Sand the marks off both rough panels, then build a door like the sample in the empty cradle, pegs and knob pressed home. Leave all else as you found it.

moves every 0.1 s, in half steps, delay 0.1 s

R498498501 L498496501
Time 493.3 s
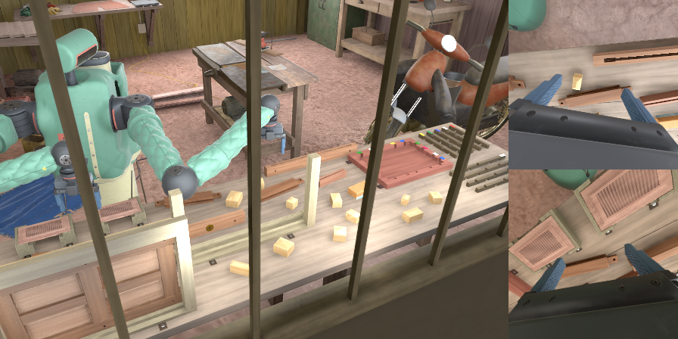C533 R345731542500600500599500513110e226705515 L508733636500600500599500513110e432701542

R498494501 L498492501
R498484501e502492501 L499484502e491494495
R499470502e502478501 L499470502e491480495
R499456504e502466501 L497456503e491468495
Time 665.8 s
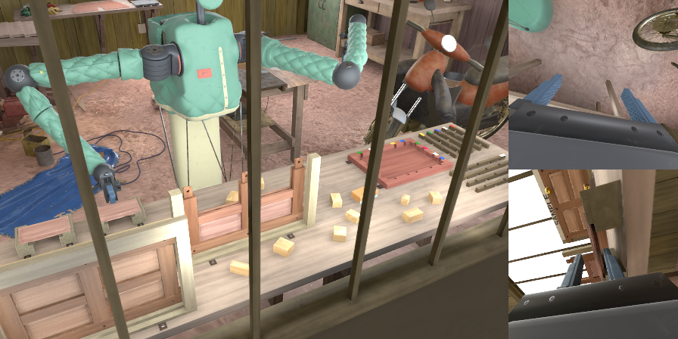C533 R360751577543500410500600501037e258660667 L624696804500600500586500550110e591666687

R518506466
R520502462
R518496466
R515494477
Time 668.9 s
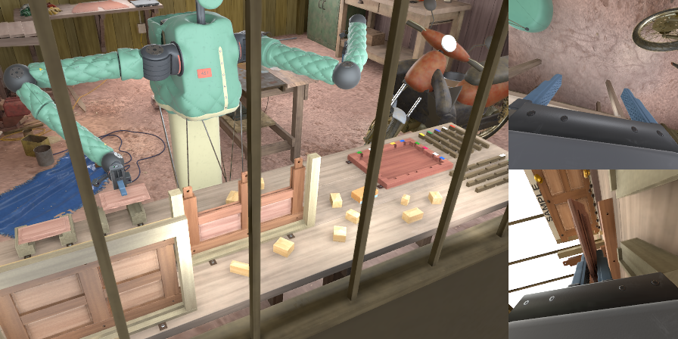C533 R377736568542514410494599513013e259659663 L624696804500600500586500551110e591666687

R590442514528500512500
R590444512530500513500
R591446510528500512500
R591448508528500512500
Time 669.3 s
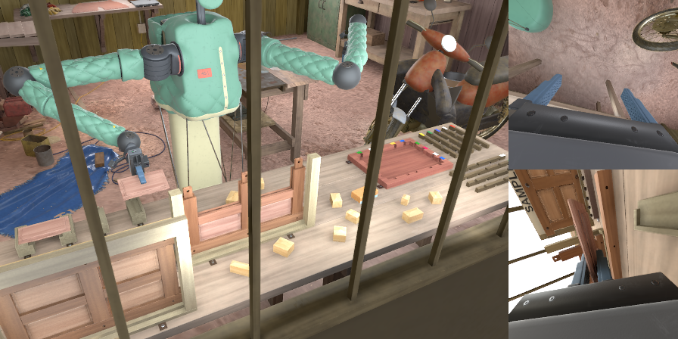C533 R396724570540537416485593533013e262659656 L624696804500600500586500550110e591666687

R594450507530500513500
R593452504530500513500
R593454502527500514500
R596454501527500514500
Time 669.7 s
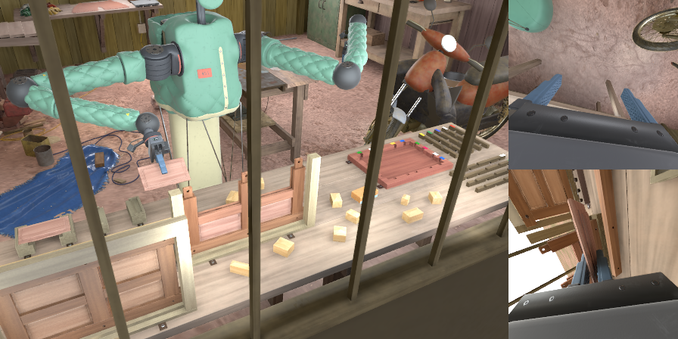C533 R416714571535557426476582552013e273662638 L624696804500600500586500550110e591666687

R596454499528500512500e601498384
R592456498528500512500
R597452495528500512500
R598454493528500512500
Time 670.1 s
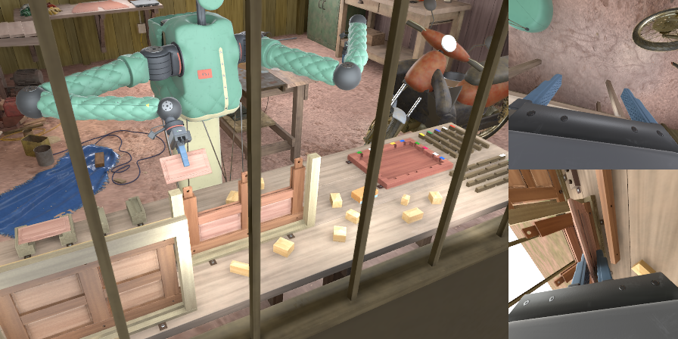C533 R437705570529575440468567567013e292663615 L624696804500600500586500550110e591666687

R595458490526500512500
R593458488526500512500
R591460487526500512500
R594456486524500511500e624470439
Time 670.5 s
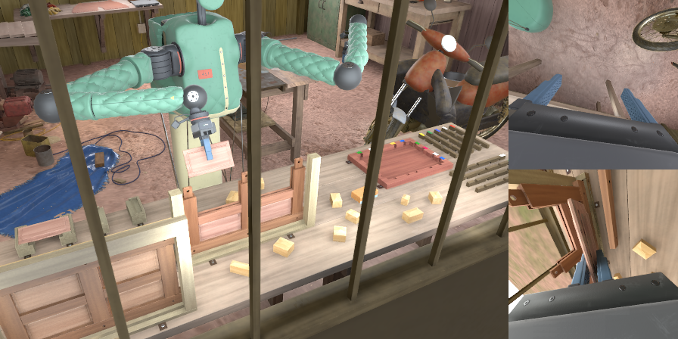C533 R458697567521588457463548579013e317658597 L625697804500600500586500550110e592666687

R591458483524500511500
R593456481524500511500
R589460480524500511500
R590456477522500511500
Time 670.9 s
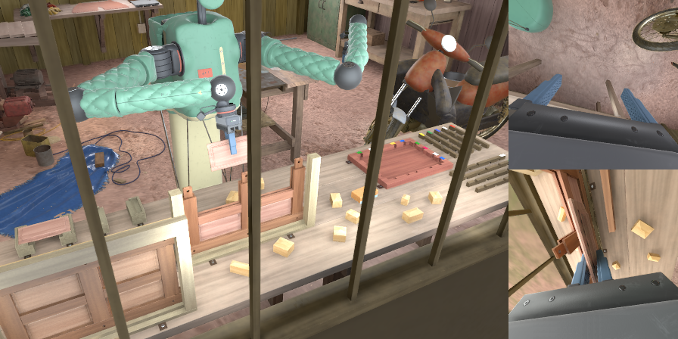C533 R478689563512596474459529587013e342652586 L625697804500600500586500550110e592665687

R588456476522500511500
R588456476522500511500e630476482
R583462474520500510500
R574468474519502508500
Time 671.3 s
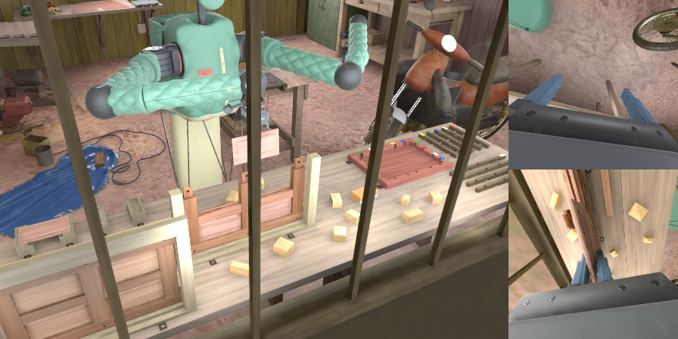C533 R498680557504600491457510590013e368647581 L625697804500600500586500550110e592665688

R553486476513502504500
R534504477508500502500
R511512483
R503510488
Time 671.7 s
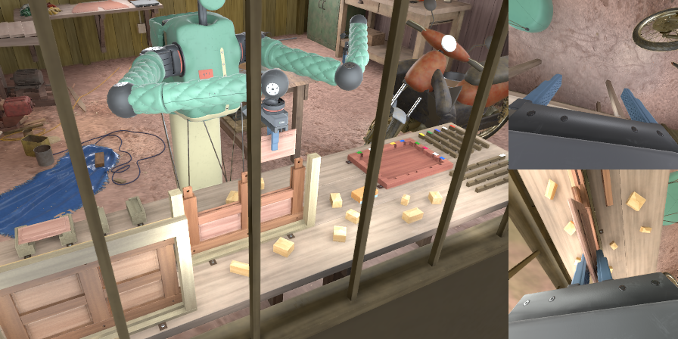C533 R509679552500600500458500591013e386645580 L625697804500600500586500550110e592665688

R497504495
hold
hold
hold
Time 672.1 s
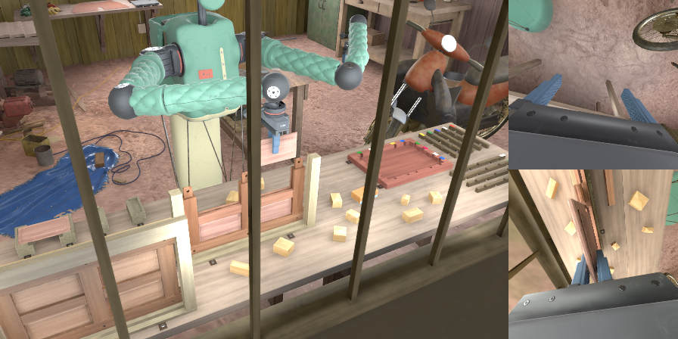C533 R509680551500600500458500591013e387646580 L625697804500600500586500551110e592665688

hold
hold
R494496500
R492496500
hold
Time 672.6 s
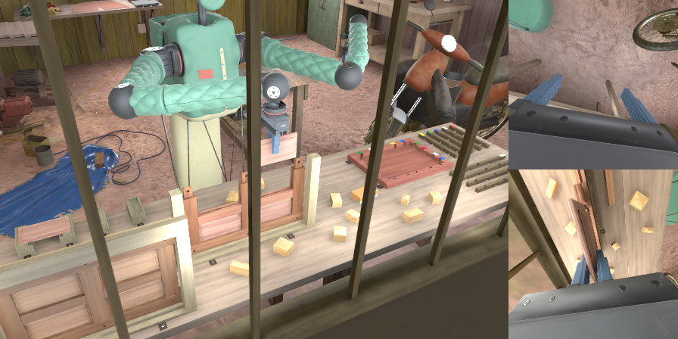C533 R509680551500600500458500591013e387646580 L625697804500600500586500550110e592665688

hold
hold
R498498501
R496500501
R496502501
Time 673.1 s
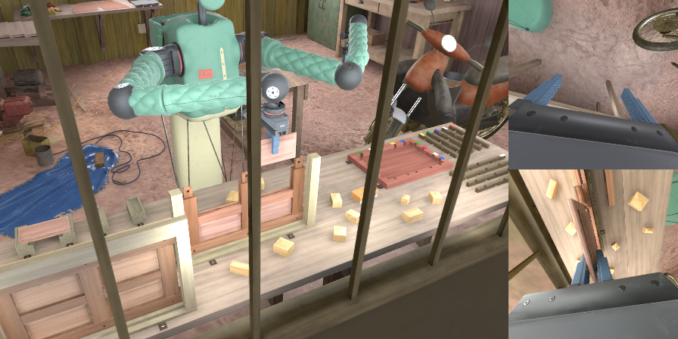C533 R509681550500600500458500591013e387646580 L625697804500600500586500550110e592665688

R496506501
R498508501
R498508501
R498508501e515502500
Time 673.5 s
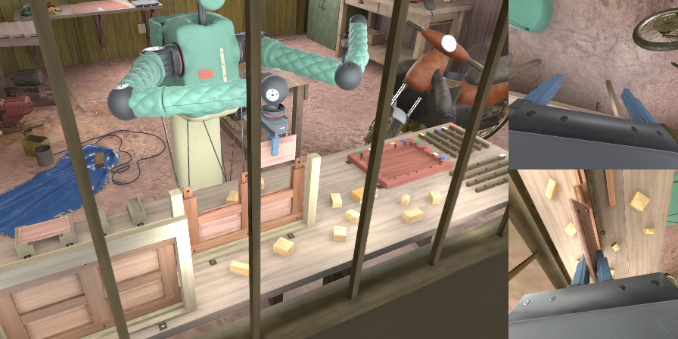C533 R509683550500600500458500591013e386647580 L625697804500600500586500550110e592665688

R498508501e515502500
R496506501e517508499
R496508501
R496508501
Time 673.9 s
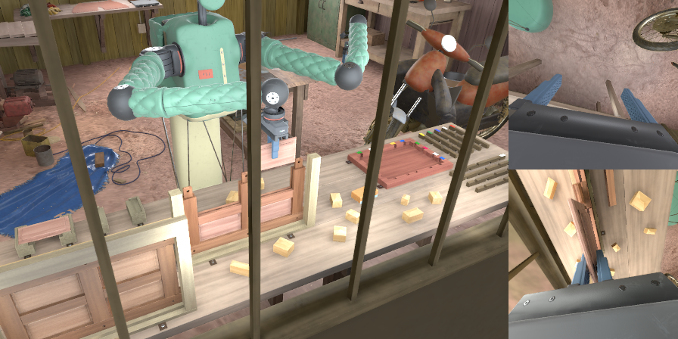C533 R509685550500600500458500591013e386647580 L625697804500600500586500550110e592665688

R497508503
R497508503
R498508501
R498508501
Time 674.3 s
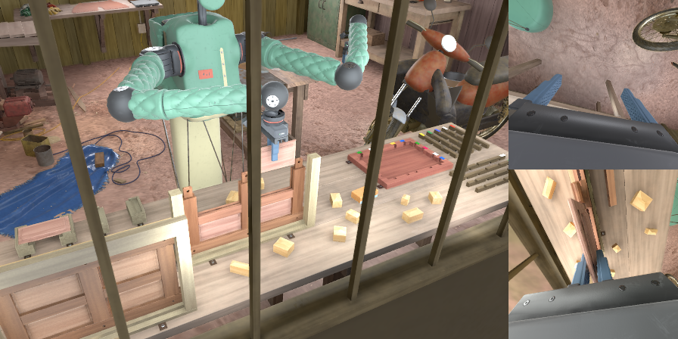C533 R509688550500600500458500591013e386649579 L625697804500600500586500550110e592665688

R498508501
R496508501
R496508501
R498508501
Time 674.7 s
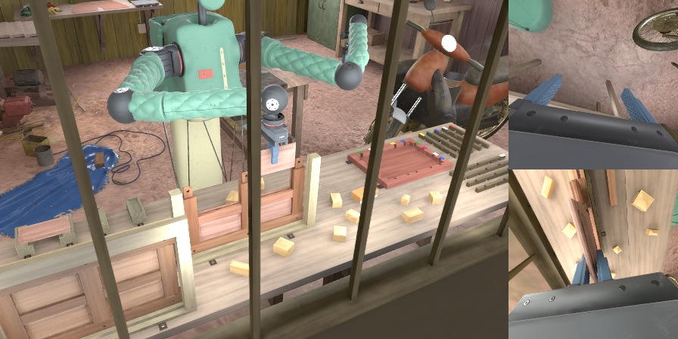C533 R509690550500600500458500591013e385650579 L625697804500600500586500550110e592665688

R498508501
R498506501
R496502501
R498500501
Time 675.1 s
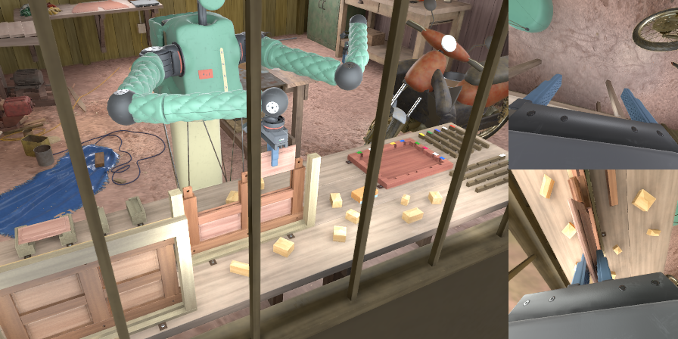C533 R509692550500600500458500591013e385651579 L625697804500600500586500550110e592665688

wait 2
R496496501
hold
R496500501
R498508501
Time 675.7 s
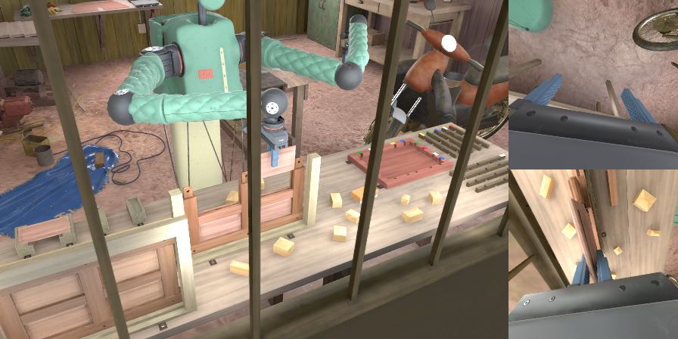C533 R509693550500600500458500591013e385652579 L625697804500600500586500550110e592665688

R498522501
R498540501
R496552501
R496556501e515528498
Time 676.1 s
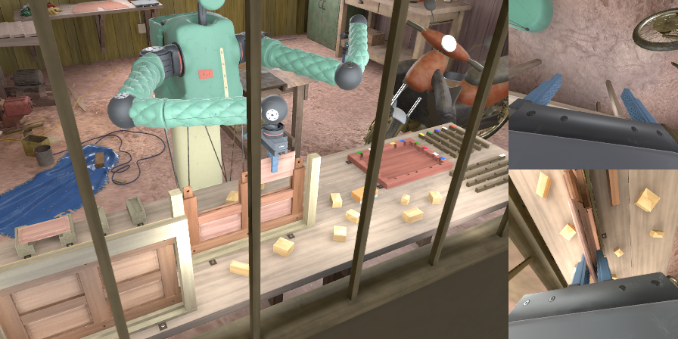C533 R509700550500600500458500591013e385655579 L625697804500600500586500550110e592665688

R496552501499500502500e515522500
R498540501
R498534501
R498524501
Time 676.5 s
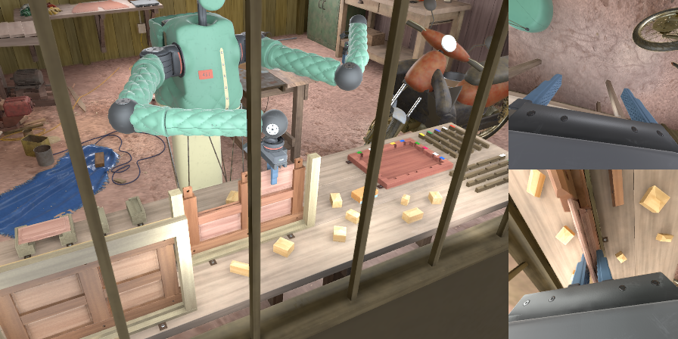C533 R509711550499600500458500591013e385659579 L625697804500600500586500550110e592666688

R496520501
R496512501
hold
R498512499
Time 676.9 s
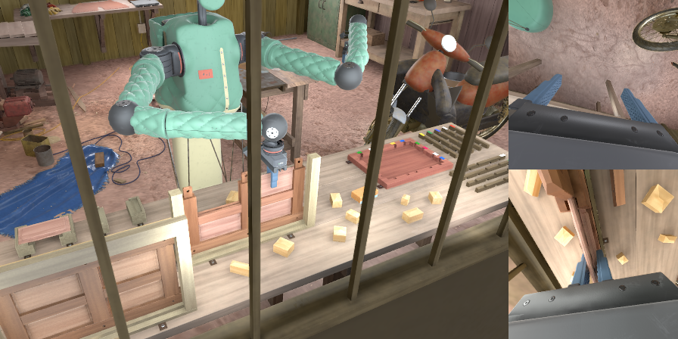C533 R509713551500600499458500591013e385661579 L625697804500600500586500550110e592665688

hold
hold
hold
R496506501
R496502501500500500515
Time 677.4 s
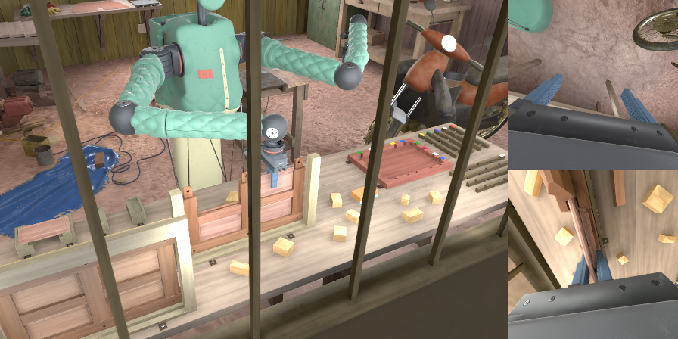C533 R509713550499600500458500591013e385661579 L625697804500600500586500550110e592666687

R496500501
hold
hold
hold
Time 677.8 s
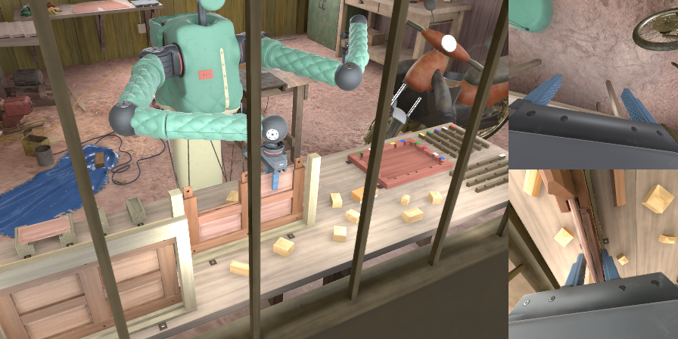C533 R509714550499600500458500591028e385662579 L625697804500600500586500550110e592666688

hold
hold
hold
hold
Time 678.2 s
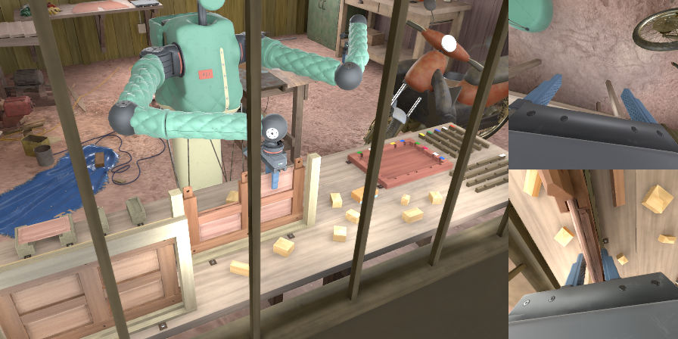C533 R508714550499600500458500591028e385661579 L625697804500600500586500550110e592665688

hold
R498484501
R498466501
R495442503
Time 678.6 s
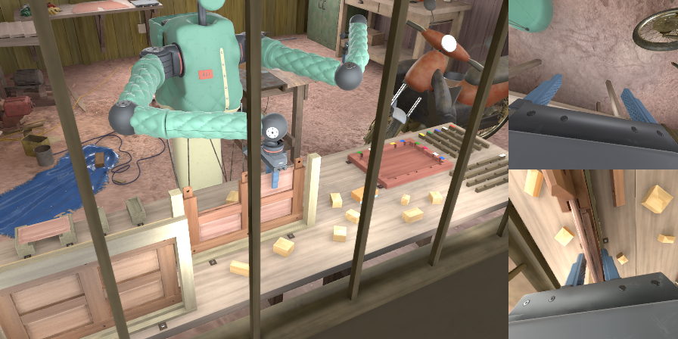C533 R509712550499600500458500591028e385661579 L625697804500600500586500550110e592665688

R488428505500500500509e508472500
R469428512e489468501
R448442520
R421464527
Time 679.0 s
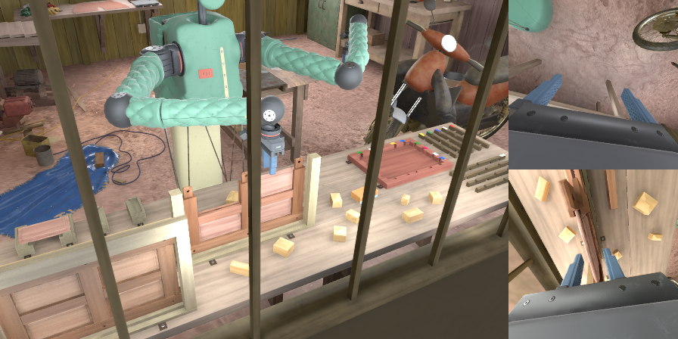C533 R504698552499600499458500591037e382654579 L625697804500600500586500550110e592665688

R407474533
R398488535
R397494532e413502514
R395498532
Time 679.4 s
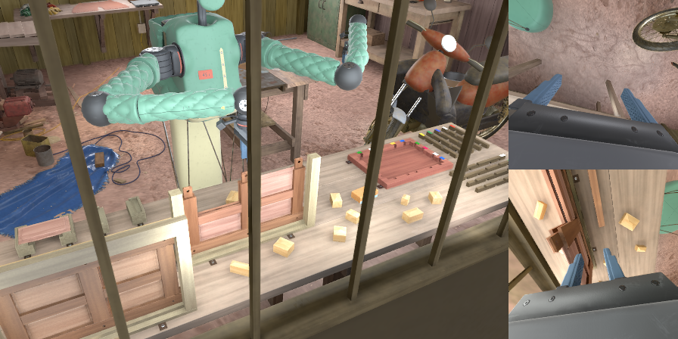C533 R485694559500600499458501591037e364653581 L624697804500600500586500550110e592666688

R395500530
R394504527500500500500
R393508525498504499500
R398510520495510496500
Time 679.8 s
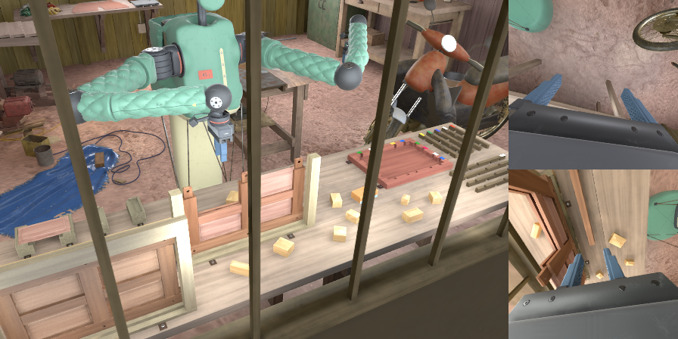C533 R462695565500600498458501591037e341654586 L625697804500600500586500550110e592666688

R404510515489516495500e409506540
R409510513483520495500
R411512511479524494500
R412516509479528494500
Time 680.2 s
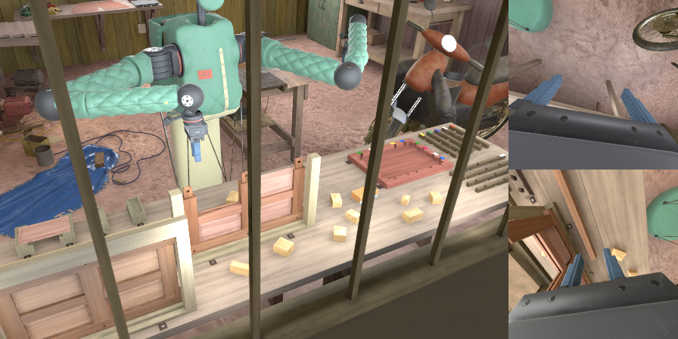C533 R442697568503599488470512595037e319656596 L624696804500600500586500550110e592666688

R408518508476528495500
R404518507476528497500
R402520507474526496500
R401522504473524498500e426506566
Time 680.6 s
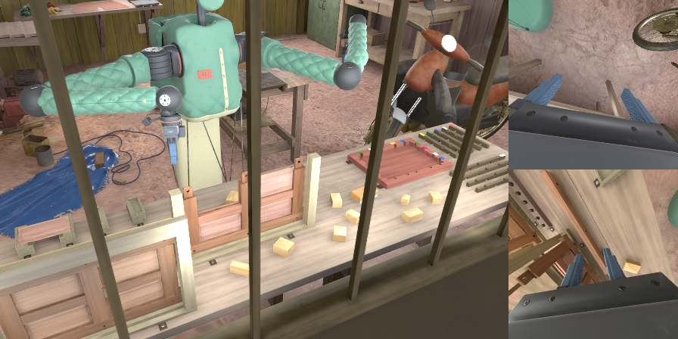C533 R421702569503595470491530595037e299659609 L624696804500600500586500550110e592666687

R401524504473522500500
R401526504472520502500
R397530503472520502500
R398526499472516502500
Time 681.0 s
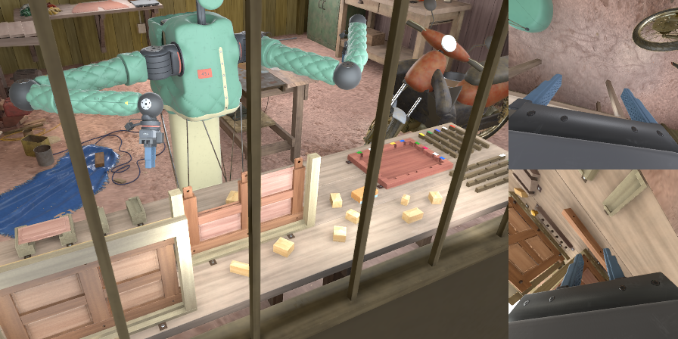C533 R399708569496587451506549587037e281660627 L624696804500600500586500551110e592665687

R398528499472512504500
R398530499472508504500
R399532497470506504500
R401532496469500506500e453494588
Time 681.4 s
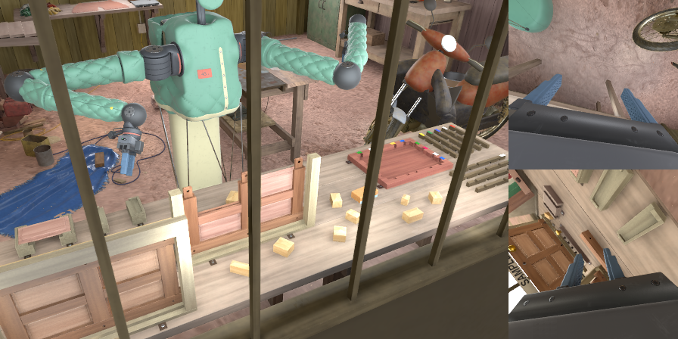C533 R377715568490574434512567573037e267660647 L624696804500600500586500550110e591666687

R404534495469496506500e459494590
R406534493470492504500e465488590
R407534491470488504500e470486589
R411532491468484503500
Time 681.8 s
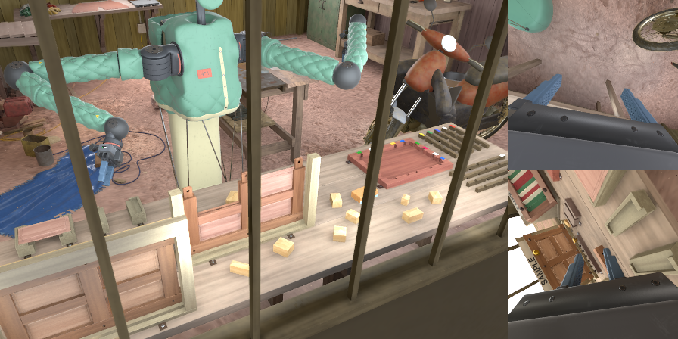C533 R356723566490557419507582557037e257658669 L624696804500600500586500551110e591666687

R417530490468482501500
R424530490468478501500
R430528490471476500500
R438524492473474498500e487532567
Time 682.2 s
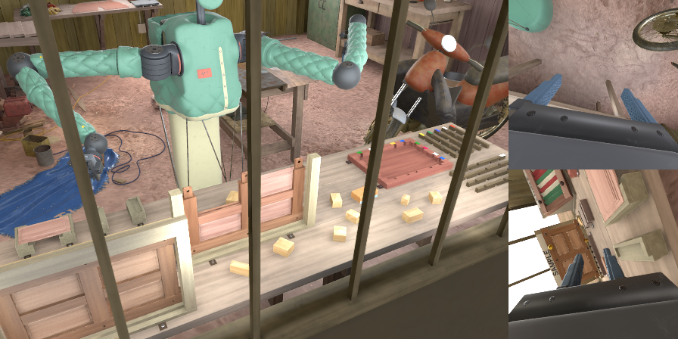C533 R339731564503537407499593537037e252655688 L624696804500600500586500551110e591666687

R444522492473474498500
R452520494476476497500e495554551
R462516495478476496500e499544533
R466512494480478496500e500536521
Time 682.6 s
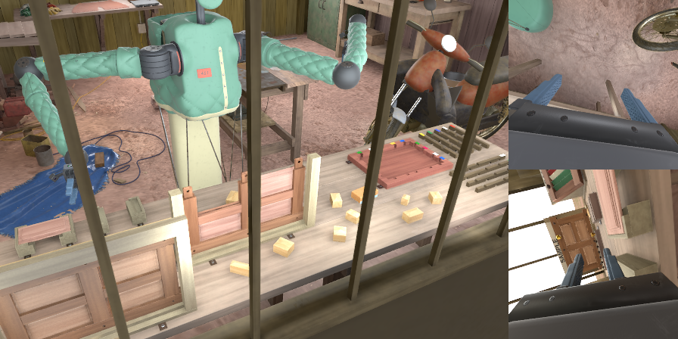C533 R327736562521519404497598519037e250664703 L624696804500600500586500551110e591666687

R468512495482478497500e500530515
R468512495483480495500e502514492
R457520490485480494500e503498470
R448528485487482494500
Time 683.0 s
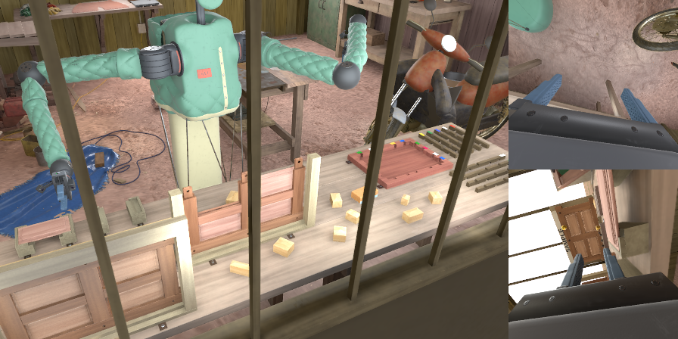C533 R319740560536506407498600505037e250670707 L624696804500600500586500550110e591666687

R440536478490488497500
R436536469e507494442
R451528469498498499500e507498448
R467516476e506500458
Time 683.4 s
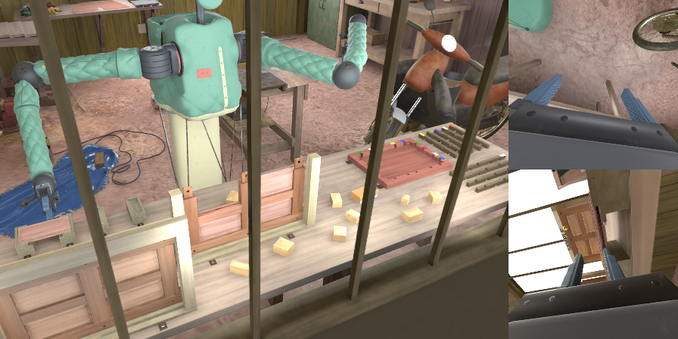C533 R306749554543500410500600500037e250667696 L624696803500600500586500550110e591666687

R485506487e504506478
Re502506494
hold
hold
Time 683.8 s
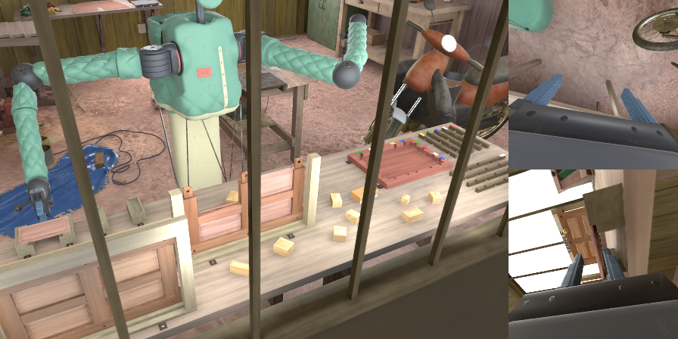C533 R303751551543500410500600500037e251667692 L624696804500600500586500550110e591665687

hold
hold
R501496502
R505496504
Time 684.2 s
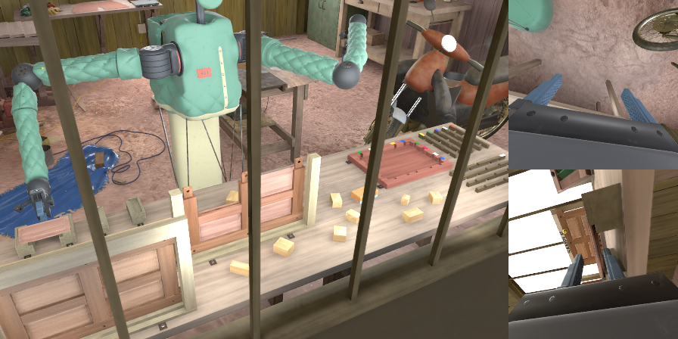C533 R303751551543500410500600500037e251668692 L624696804500600500586500550110e591666687

hold
hold
hold
R504498495e504492474
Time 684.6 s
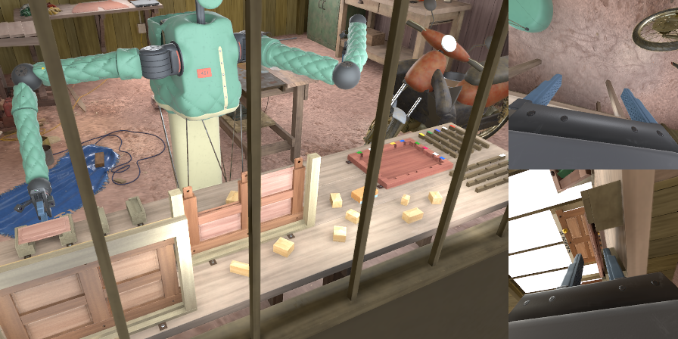C533 R303751551543500410500600500037e251668692 L624696804500600500586500550110e591666687

R508502486e508488459
R516504473e511488443
R516502465e515478427
R521506463e517486428
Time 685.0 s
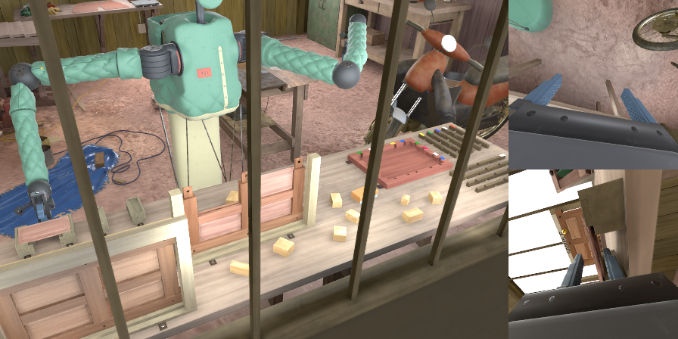C533 R305752547543500410500600500037e252665685 L624697804500600500586500551110e591665687

R519494464e518486439
R516496475e515490450
R508496486e511490464
Re507496477
